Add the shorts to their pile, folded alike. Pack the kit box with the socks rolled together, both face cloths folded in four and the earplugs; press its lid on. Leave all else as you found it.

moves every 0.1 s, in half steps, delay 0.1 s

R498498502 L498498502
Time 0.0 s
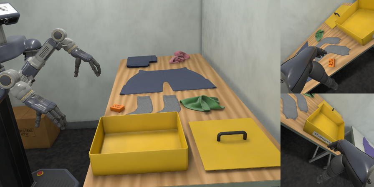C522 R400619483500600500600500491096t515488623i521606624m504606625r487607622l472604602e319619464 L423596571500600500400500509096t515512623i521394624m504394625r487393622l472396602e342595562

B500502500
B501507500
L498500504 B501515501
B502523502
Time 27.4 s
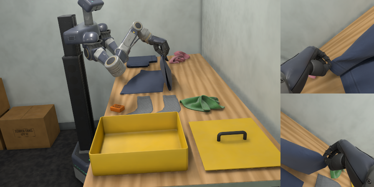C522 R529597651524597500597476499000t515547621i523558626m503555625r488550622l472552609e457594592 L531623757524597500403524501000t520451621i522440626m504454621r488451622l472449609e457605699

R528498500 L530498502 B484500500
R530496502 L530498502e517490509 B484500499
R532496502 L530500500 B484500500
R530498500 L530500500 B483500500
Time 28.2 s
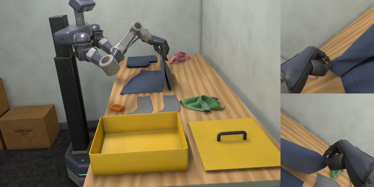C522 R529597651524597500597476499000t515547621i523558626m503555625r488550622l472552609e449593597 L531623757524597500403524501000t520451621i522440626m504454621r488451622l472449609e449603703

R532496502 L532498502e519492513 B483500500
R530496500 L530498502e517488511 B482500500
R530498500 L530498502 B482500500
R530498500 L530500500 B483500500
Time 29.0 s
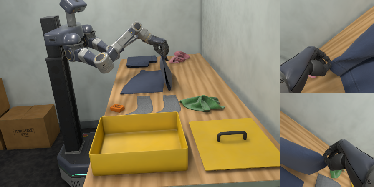C522 R529597651524597500597476499000t515547621i523558626m503555625r488550622l472552609e440590603 L531623757524597500403524501000t520451621i522440626m504454621r488451622l472449609e441601709

R528496500 L526498500 B484500500
R528498502 L526498500 B484500500
R526498500 L528498502e517488515 B485500500
R526498500 L526500500 B485500500
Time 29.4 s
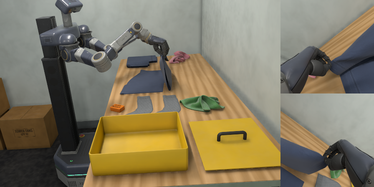C522 R528597651524597500597476499000t515547621i523558626m503555625r488550622l472552609e437590606 L531623757524597500403524501000t520451621i522440626m504454621r488451622l472449609e437600712

R526498500 L526500500 B486500500
R524498501 L524498501 B487500500
R522496501 L524496503 B487500500
R522498501e511492513 L522498503 B487500500
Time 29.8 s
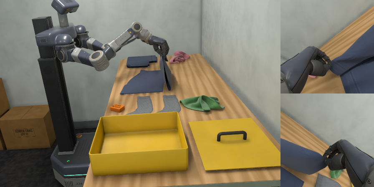C522 R528597651524597500597476499000t515547621i523558626m503555625r488550622l472552609e433589610 L531623757524597500403524501000t520451621i522440626m504454621r488451622l472449609e434598715

R520496503e511488513 L520498501 B488500500
R518496501 L518498501 B489500500
R518498501 L518500501 B489500500
R518500501 L518500501 B490500501
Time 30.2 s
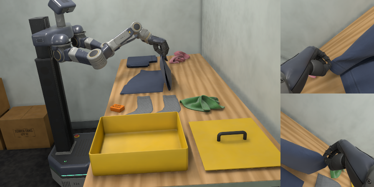C522 R528597651524597500597476499000t515547621i523558626m503555625r488550622l472552609e430587612 L531623757524597500403524501000t520451621i522440626m504454621r488451622l472449609e431597718

R516498501 L516498501 B491500501
R514496501 L514498501 B491500500
R512496499 L514498501 B492500499
R510496501 L510498501 B493500500
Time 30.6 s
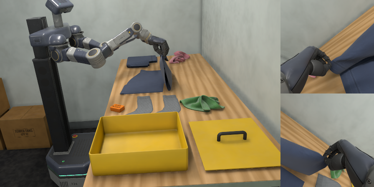C522 R528597651524597500597476499000t515547621i523558626m503555625r488550622l472552609e428586615 L531623758524597500403524501000t520451621i522440626m504454621r488451622l472449609e429597721

R510498501 L510498501 B494500500
R508498502 L510498501 B494500500
R506498502 L508498502 B495500500
R504496502 L504498502 B496500500
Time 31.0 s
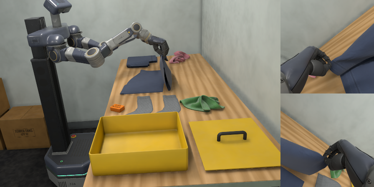C522 R528597651524597500597476499000t515547621i523558626m503555625r488550622l472552609e426585617 L531623758524597500403524501000t520451621i522440626m504454621r488451622l472449609e427596723

R504496500 L502498502 B497500500
R504498500 L502500500 B497500500
hold
R498498502 L498498502
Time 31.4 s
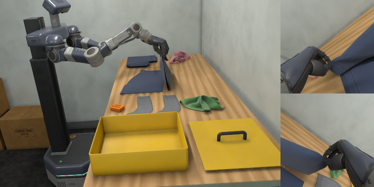C522 R528597651524597500597476499000t515547621i523558626m503555625r488550622l472552609e425585619 L531623758524597500403524501000t520451621i522440626m504454621r488451622l472449609e426596724

hold
hold
L498498502
hold
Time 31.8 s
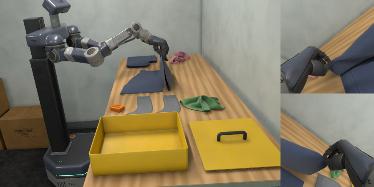C522 R528597651524597500597476499000t515547621i523558626m503555625r488550622l472552609e425585619 L531623758524597500403524501000t520451621i522440626m504454621r488451622l472449609e426596724

hold
hold
hold
hold
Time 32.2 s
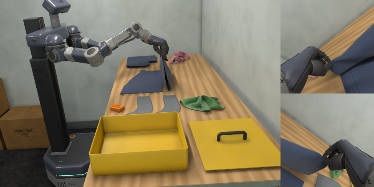C522 R528597651524597500597476499000t515547621i523558626m503555625r488550622l472552609e425585619 L531623758524597500403524501000t520451621i522440626m504454621r488451622l472449609e426596725

hold
hold
hold
hold
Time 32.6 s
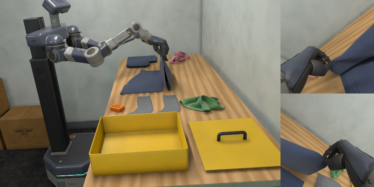C522 R528597651524597500597476499000t515547621i523558626m503555625r488550622l472552609e425585619 L531623758524597500403524501000t520451621i522440626m504454621r488451622l472449609e426596725

hold
hold
hold
R480500501 L488500501
R462502502500500498500 L480502501500500498500
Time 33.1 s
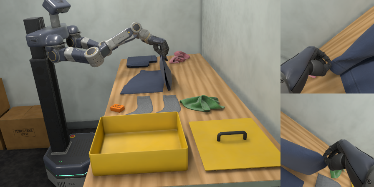C522 R528597651524597500597476499000t515547621i523558626m503555625r488550622l472552609e425585619 L531623758524597500403524501000t520451621i522440626m504454621r488451622l472449609e426596725

R454504503 L476502499
R452506503500500498500 L474502500500500498500
R454508503500500498500 L474504504500500498500
R454510503500500498500 L476506501
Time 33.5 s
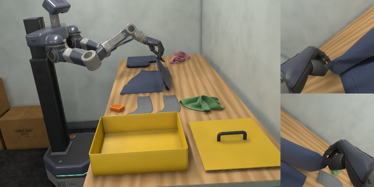C522 R519598651526597500597474499000t515547621i523558626m503555625r488550622l472552609e421589612 L526624758526597500403526501000t520451621i522440626m504454621r488451622l472449609e424598721

R452512503e476514473 L476506501500500498500
R450512501500500498500 L474508502
R450514501 L472508502500500498500
R452516503500500498500 L474508502e487506487
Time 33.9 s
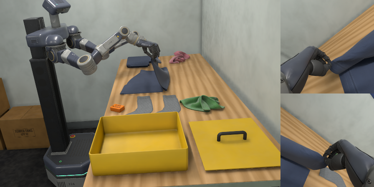C522 R509601651527596500596473499000t515547621i523558626m503555625r488550622l472552609e415593606 L521626758527596500404527501000t520451621i522440626m504454621r488451622l472449609e421601718

R454518505500500498500 L474508504500500498500
R454520503 L474510502500502498500
R454522503500500498500 L474512502500502498500
R454522503 L476512501500500498500
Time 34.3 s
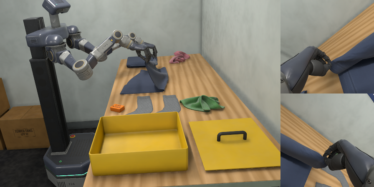C522 R499606651529596500596471499000t515547621i523558626m503555625r488550622l472552609e409599601 L516628758528596500404528501000t520451621i522440626m504454621r488451622l472449609e418603715

R454526503500500498500e471522486 L476514503500500498500m500503499
R456530503e469524486 L476516501500500498500
R458534502500500498500e469530490 L476516501498500496500i497529487
R460538502e467534490 L476516503
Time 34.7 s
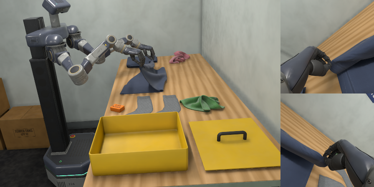C522 R490612652531595500595469499000t515547621i523558626m503555625r488550622l472552609e402605598 L511631757530595500405530502000t520451621i522440626m504454621r488451622l472449609e414607712

R460540504500500498500e468536494 L476518503500500498500t501469480i497530487
R462540504500500498500e466536496 L478520503
R464542504e466536498 L480520501500500498500
R464544502500500498500e462536498 L480520503500500498500
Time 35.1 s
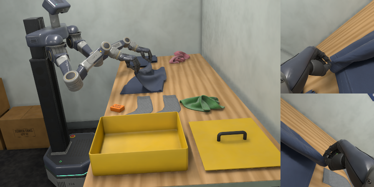C522 R482621652532595500595468498000t515547621i523558626m503555625r488550622l472552609e395613596 L506635758532595499405532502000t520451621i522440627m504455621r488451622l472449609e410611710

R466544502 L480520503500500498500r500501500
R468540502 L480520501500500498500m501503498
R470538504500500498500 L482518501
R472540504 L484518503500500498500
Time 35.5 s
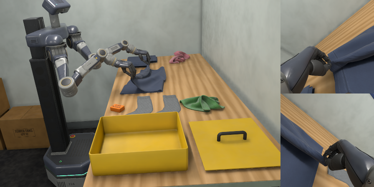C522 R475630652533594500594467498000t515547621i523558626m503555625r488550622l472552609e386621596 L502640758533594500406533502000t520451621i522440627m504454621r488452622l472449609e407615709

R474538504 L484518505
R476536501 L484518503e488510497
R480536501 L486518501e490506497
R480536501 L488518501
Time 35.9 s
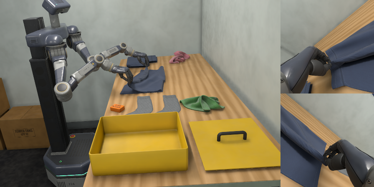C522 R469639652534594500594466498000t515547621i523558626m503555625r488550622l472552609e377628598 L499644758534594500406534502000t520451621i522440627m505454621r488452622l472449609e403618709

R482536503 L488518503
R484532503e472512506 L488516503
R490518501e484504501
hold
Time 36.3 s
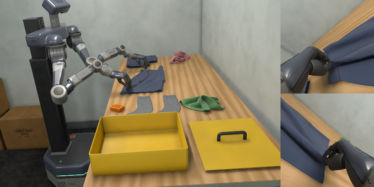C522 R466647652534594500594466498000t515547621i523558626m503555625r488550622l472552609e370632600 L497648758534594500406534502000t520451621i522440627m505454621r488452622l472449609e401621709

hold
R498498502
hold
hold
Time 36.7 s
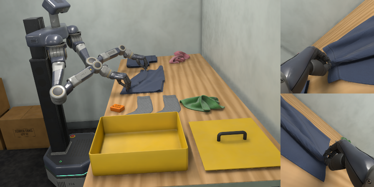C522 R466648652534594500594466498000t515547621i523558626m503555625r488550622l472552609e369632600 L497648758534594500406534502000t520451621i522440627m505454621r488452622l472449609e401621709

R498500500500500504500 L498502502500500502500
R498502500500500508500 L498502502500500506500
R500504500499500510500 L496502502501500510500
R498504500499500510500 L496504500499500510500
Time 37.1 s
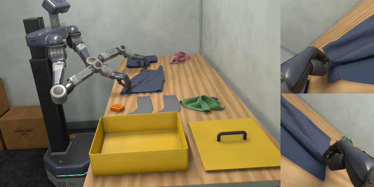C522 R466649652530595500595470498000t515547621i523558626m503555625r488550622l472552609e371632599 L497649758531595500405531502000t520451621i522440627m505454621r488452622l472449609e402620709

R498502500500500508500 L496502500498500508500
R498502500500500508500 L496502502500500508500
R498502502500500508500 L494502502501500510500
R498502500500500508500 L494502502501500510500
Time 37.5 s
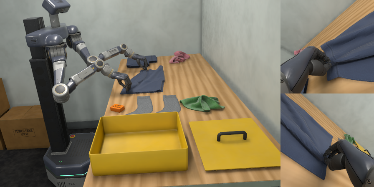C522 R465650652524597500597476498000t515547621i523558626m503555625r488550622l472552609e374630598 L496650758524597500403524502000t520451621i522440627m505454621r488452622l472449609e403618709

R498502500499500510500 L494500500500500508500
R496500500499500510500 L494500500500500508500
R496498500500500508500 L494500502500500508500
R496500500500500508500m502488495 L492500502498500508500m500503498
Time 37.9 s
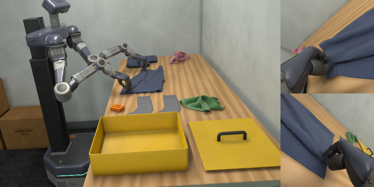C522 R465650652517599500599483498000t515547621i523558626m503555625r488550622l472552609e377628598 L495650758517599500402517502000t520451621i522440627m505454622r488452622l472449609e405616709

R496500500501500510500t504522488i497480491m502492496r500502500l500502500 L492498502499500510500t499478487i498524490m500499500r499497500l500498500e512484499
R494498500501500510500t501503499i498492497m501499499r500507500l499506500 L492498502501500510500t497497498i499512495m499493502r499493500l499494500e510484499
R492498502498500508500t499484503i498505499m500509500r500514500l500513500 L490500503501500510500t496517503i501497498m499484503r500487500l500486500e506490500
R490498503498500508500t499487503i498500499m500504500r500508500l500507500 L488498503500500508500t495515504i503503499m499487505r500492500l500494500e506492500
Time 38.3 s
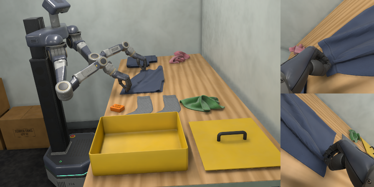C522 R464651652510600500600490498000t516546622i522559626m504556625r488554622l472556609e380626597 L493651758510599500401510502000t520451621i520439627m505452621r487447622l472445609e407614709

R486498503500500508500t500478503i499510500m500512501r500509499l501512500 L488498501500500508500t494524503i501494498m500481503r500488500l500490500
R486498503500498508500t500492501i500504500m500504500r500503500l500504500e508486494 L488498501501500510500t498509501i500497500m500494501r500495500l500496500
R486498501501500510500t500489500i500511500m500510500r500511500l500510500 L486500503499500510500t500511500i500489500m500490500r500489500l501490500
R486498501501500510500t500492500i500509500m500508500r500511500l500509500 L486500503498500508500t501508500i500490501m500492500r500489500l500489500
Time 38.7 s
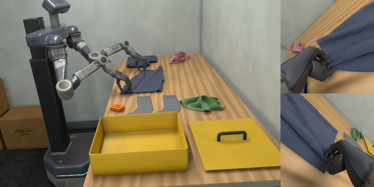C522 R461650652504600500600496499024t515527625i521565625m504566625r488565622l472568609e382624596 L490650758503600500400503502023t514473624i521435625m504434625r487435622l472434609e408612709

R490498503t500493500 Li500492500r500491500l500490500
hold
Rm500501500
Rl500501500
R500496504 L498496500500500502500
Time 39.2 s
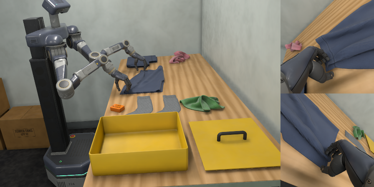C522 R460650652500600500600500499040t515519624i521574625m504574625r488575621l472576609e383623596 L489651758500600500400500502039t515480624i521426625m504426626r487425622l472423609e409612709

R508484508498504504500 L500484492500504504500
R517472511498508508500 L501472484500506506500
R521474519500508508500 L503476478500508508500
R521484523500508508500 L502484474500510508500
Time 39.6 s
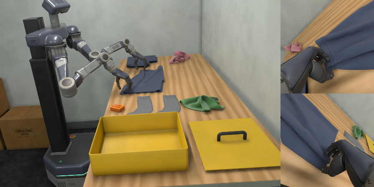C522 R462647653497600500600503496040t515519624i521574625m504574625r488575621l472577609e388620597 L489647756497600500400497504039t515480624i521426625m504426626r487425622l472423609e409609709

R524492529500510508500 L500492466500510508500
R526496537502510508500 L500496460502510508500
R527498543502510508500 L499498454503510510500e496488492
R529498546500510508500 L499500452501510510500e495486490
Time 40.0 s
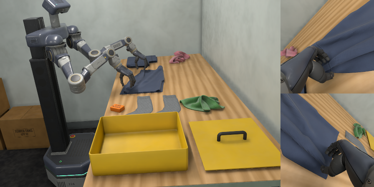C522 R467645659491600502599510489040t515519624i521574625m504574625r488575621l472577609e400617602 L490645748491600502401491511039t515480624i521426625m504426626r487425622l472423609e409608708

R529498550500510506500 L501500448500512508500e496490492
R525498553500512508500 L499500448500512508500e496494494
R523498549500510508500 L499498452500510508500e498492496
R519498545502510506500 L499498456500510508500e500494498
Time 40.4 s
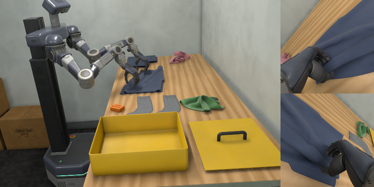C522 R473645670484599503597516481040t515519624i521574625m504574625r488575621l472577609e412614611 L490645737484599504403484520039t515480624i521426625m504426626r487425622l472423609e408605706

R514502539502508504500 L500502462500508506500e500496498
R510508533500506504500 L500510468e496500496
R508518528 L498520472500502500500
R505526524 L499526478
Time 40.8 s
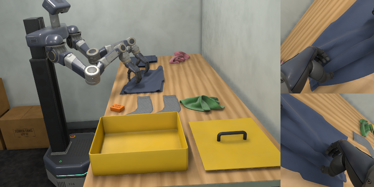C522 R477646678480598505595521475040t515519624i521574625m504574625r488575621l472577609e419612619 L490646728480598505405480525039t515480624i521426625m504426626r487425622l472423609e407604705

R501518514 L497516488500500500500
R498506504 L498504496
hold
hold
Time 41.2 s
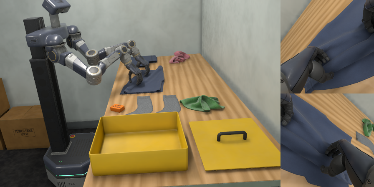C522 R478650681480598505594521475040t515519624i521574625m504574625r488575621l472577609e420614621 L490650725480598505405479525039t515480624i521426625m504426626r487425622l472423609e405606704

hold
hold
R496504502 L496504502
R494508502 L494510502
R496506502
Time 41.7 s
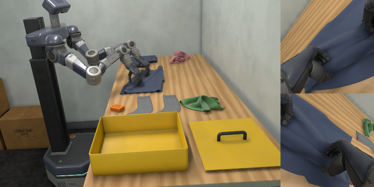C522 R477651681480598505595521475040t515519624i521574625m504574625r488575621l472577609e420614621 L490651725480598505405479525039t515480624i521426625m504426626r487425622l472423609e405606704

hold
hold
R498498500
hold
hold
R498498500
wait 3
R488500503 L488500505
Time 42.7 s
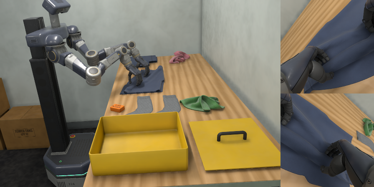C522 R477651681480598505595521475040t515519624i521574625m504574625r488575621l472577609e420615621 L490651725480598505405479525039t515480624i521426625m504426626r487425622l472423609e405607704

R478500505e496500492 L478500507
R474500508 L474500508
R474498508 L472500506
R474500508 L474500508
